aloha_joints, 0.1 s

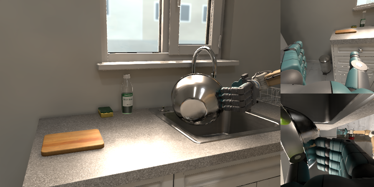R joints -21 79 68 -14 82 -21, 372 -553 129, 53 81 -25, -84 55 2, 0, tips 0 -38 181, 43 -22 152, 14 -22 152, -14 -22 152, -43 -22 152. L joints 4 25 84 112 -35 -4, 622 264 15, 83 -56 -7, -56 -82 -11, 156, tips 0 97 180, 43 -93 183, 14 -93 183, -14 -93 183, -43 -93 183. Torso joints 560. Camera 311 448 364, 41 -89 -21, -91 -42 0
[0.063, 0.444, 1.475, 1.947, -0.615, -0.072, 1.00, 0.000, 0.097, 0.180, 0.043, -0.093, 0.183, 0.014, -0.093, 0.183, -0.014, -0.093, 0.183, -0.043, -0.093, 0.183, -0.362, 1.375, 1.186, -0.240, 1.428, -0.360, 0.00, 0.000, -0.038, 0.181, 0.043, -0.022, 0.152, 0.014, -0.022, 0.152, -0.014, -0.022, 0.152, -0.043, -0.022, 0.152, 0.560]

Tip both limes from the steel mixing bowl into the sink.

[0.063, 0.443, 1.474, 1.948, -0.615, -0.074, 1.00, 0.000, 0.097, 0.180, 0.043, -0.093, 0.183, 0.014, -0.093, 0.183, -0.014, -0.093, 0.183, -0.043, -0.093, 0.183, -0.292, 1.277, 1.077, -0.225, 1.556, -0.299, 0.00, 0.000, -0.023, 0.177, 0.043, -0.027, 0.147, 0.014, -0.027, 0.147, -0.014, -0.027, 0.147, -0.043, -0.027, 0.147, 0.560]
